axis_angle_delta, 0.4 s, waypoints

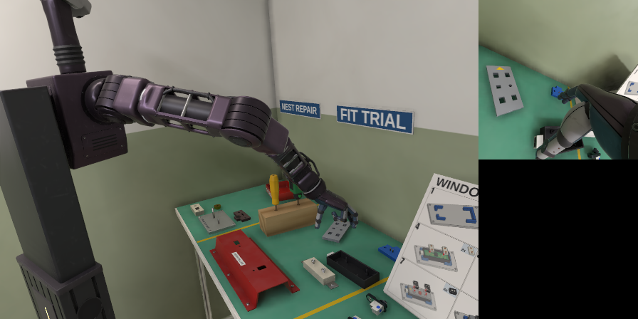R 426 -520 96, 0 0 -100, 56 -83 0, 81, tips 12 -9 103, 20 89 104, 5 89 105, -8 34 56, -18 33 50. Base. Camera -341 -847 549, 73 62 -28, 62 -78 -11

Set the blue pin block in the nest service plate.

position: 0.0 0.0 0.0; thumb: 0.0 0.0 0.0; index: 0.0 0.1 0.0; middle: -0.1 0.1 0.0; ring: 0.0 0.0 0.0; little: 0.0 0.0 0.0
base: -4.8 -9.0 6.5
